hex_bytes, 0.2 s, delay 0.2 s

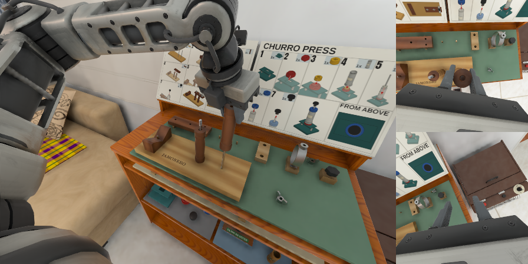R 458 164 128, 35 85 40, 75 0 -66, 50. L 83 189 304, 31 89 32, 71 1 -70, 32. Base. Camera 424, 0 62 78, 100 0 0

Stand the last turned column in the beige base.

8008008008008008008C374A804966800800800CC5800800800
